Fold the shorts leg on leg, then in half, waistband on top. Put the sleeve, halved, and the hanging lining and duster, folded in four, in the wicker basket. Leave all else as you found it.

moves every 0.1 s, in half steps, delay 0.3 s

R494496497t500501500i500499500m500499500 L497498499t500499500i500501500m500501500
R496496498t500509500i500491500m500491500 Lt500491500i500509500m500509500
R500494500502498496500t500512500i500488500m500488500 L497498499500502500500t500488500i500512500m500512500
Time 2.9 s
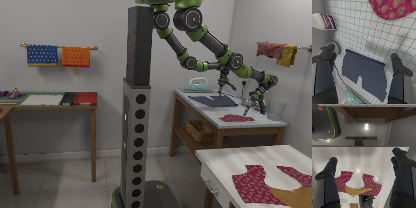C518 R671630626500600500595500532126t500425646i512574647m488574647e611544604 L655625732545588515417548472126t500575645i512426647m488426647e562562701

R504494502503494494500t500511500i500489500m500489500 L499496498503504501500t500489500i500511500m500511500
R506494503502492492500t500510499i500490499m500490499 L498494497504508502500t500489500i500511500m500511500
R514492504503488489500t500511500i500489500m500489500 L500492496505510504500t500489500i500511500m500511500
R517492506502486487500t500511500i500489500m500489500 L500492496506514506500t500489500i500511500m500511500
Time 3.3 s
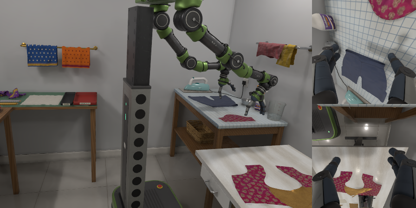C518 R672630627501600501594499533109t500436646i512562647m488562647e611545604 L655625732545588515416548473109t500564646i512438647m488438647e562562701

R523490508503482485500t500512500i500488500m500488500 L501492495507518505500t500489500i500511500m500511500
R524490509502478483500t500511500i500489500m500489500 L501492495508520507500t500489500i500511500m500511500
R527488510503474482500t500511500i500489500m500489500 L501492495511524507500t500489500i500511500m500511500
R530486513502470480500t500502500i500499500m500499500 L503490494512528509500t500489500i500511500m500511500
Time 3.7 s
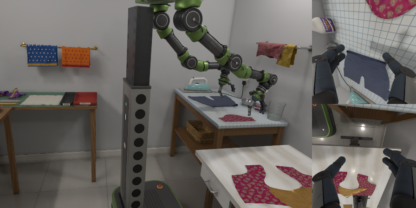C518 R676629628507600502591492540083t500449646i512549647m488549647e610546604 L656624732544589514413546481084t500551646i512450647m488450647e564561701

R533484513500466479500t500509499i500493499m500493499 L504488491513532511500t500495500i500504500m500504500
R534484515499464478500t500504500i500496500m500496500 L506484490514534513500t500484497i500512498m500512498
R531484514497462479500t500505500i500495500m500495500 L506484490516538512500t500495499i500504499m500504499
R531484514494460478500t500508499i500493500m500493500 L506486490516540512500t500485497i500512498m500512498
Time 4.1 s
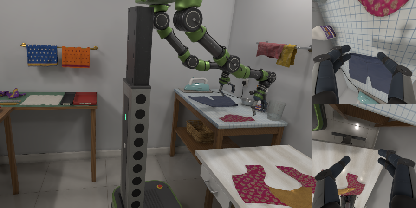C518 R681628630517598506582482554066t500458646i512541647m488541647e608548605 L657623731542590514409542497060t500539646i512462647m488462647e566559699

R529482514493460479500t500519496i500486498m500486498 L506486490516540512500t500506501i500497501m500497501
R525484516494460481500t500499500i500499500m500499500 L505484493514540513500
R522484515492460482500t500494501 L504484491514540513500
R520482514490460483500 L506486490514540513500
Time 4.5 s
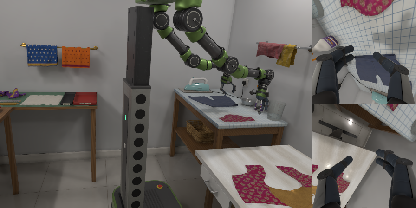C518 R688625633528596509565475571045t500470644i512532646m488532646e605550606 L658621729538592513409535521040t500528644i512470646m488470646e569557698

R517482513489460485500 L506486490513540511500t500501500
R514484513488460486500 L507484492513540511500
R511484512488460486500i500501500m500501500 L506484490511542512500
R509484511486462487500 L506484490511542512500
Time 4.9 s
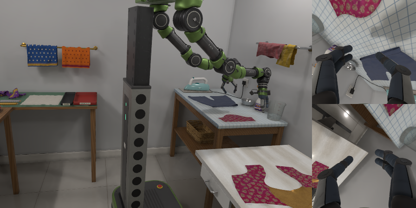C518 R691623636534593511547473584053t500464645i512534647m488534647e603552607 L659619728534593511413527542055t500537645i512465647m488465647e570556696

R506482510485462490500 L504486491511542512500
R503482510483462491500 L504486491511542512500
R502482508484462493500 L506486490510542510500
R500482509484462493500 L506486490510542510500
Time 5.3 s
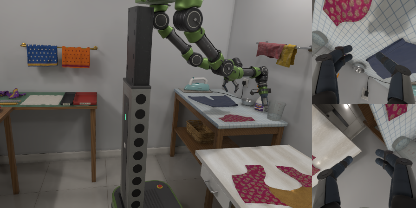C518 R694620638538592513522478595054t500464645i512535647m488535647e600556608 L661616727530595510426517565055t500537645i512465647m488465647e572555694

R498484508484462496500 L506486490510542510500
R493484508484462496500 L505484493510542510500
R492482507484462496500 L507484492509542508500
R490484506483462498500 L507484492508542509500
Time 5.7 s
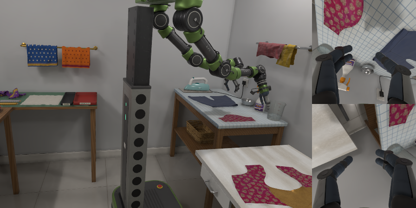C518 R695618640538592513499486599054t500464645i512535647m488535647e597558609 L662615725526596508444508582055t500537645i512465647m488465647e572555692

R488482507483460498500 L506486490508542509500
R488482507482460501500 L506484490508544509500
R485484506483460503500 L506486490508544509500
R485482506483462503500 L504486491508544509500
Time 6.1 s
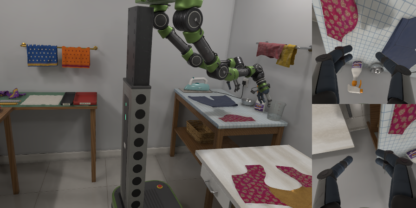C518 R694615641537592512477496597054t500464645i512535647m488535647e593561608 L664612724522597507465501594055t500537645i512465647m488465647e572556691

R482484505483462503500 L504486491506542510500
R480484505484460504500 L504486491505542509500
R477482504484460504500 L507486492505542509500
R477482504485460506500 L507486492505544509500
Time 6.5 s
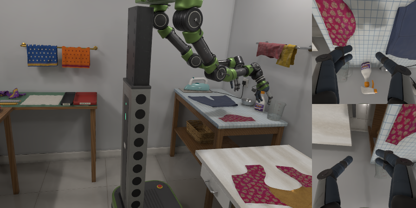C518 R692613642533594511458504591054t500464645i512535647m488535647e591563608 L665610722518598506487496599055t500537645i512465647m488465647e571557690

R475482505483460507500 L507486492505544509500
R475482505484460509500 L506486490502544508500
R475482505485460511500 L507484492502544508500
R472484504487460510500 L507484492502544508500
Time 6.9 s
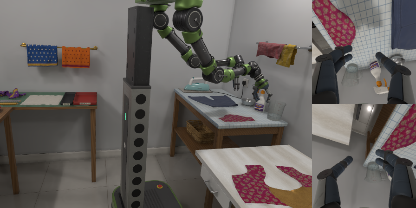C518 R688610643527596509436511576054t500464645i512535647m488535647e587567607 L666608721513599505515493599055t500537645i512465647m488465647e570558690

R472482504487458510500 L507484492502544508500
R471482502488458511500 L506486490502544508500
R471480502489458513500 L504486491501542506500
R471482502491458512500 L504486491501542506500
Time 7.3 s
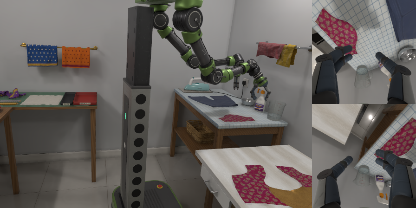C518 R683608644519598506419512558054t500464645i512535647m488535647e585568606 L668606719509600503540494591055t500537645i512465647m488465647e570558690

R472482504491460512500 L505486493500542507500
R472484504493464511500 L505486493500540507500
R475484505493466511500 L505488493499536505500
R477486504494470510500 L505488493500532504500
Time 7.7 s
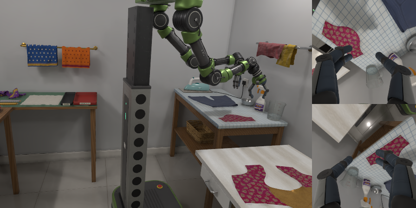C518 R679605645511599504407509536054t500464645i512535647m488535647e584570605 L669604718505600502562495579055t500537645i512465647m488465647e569558691

R480486502496474509500 L503490494500528504500
R482490501498478508500 L501490495499524503500
R485492502497482506500 L500494496499518503500
R487492501499484505500 L500494496499514503500
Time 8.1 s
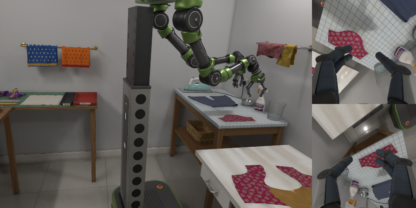C518 R675603645505600501402504518054t500464645i512535647m488535647e583570604 L670602717502600501576498565055t500537645i512465647m488465647e570557691

R491494500498488504500 L500496496499512503500
R493494500499492503500 L499496498
hold
L497496499500502500500
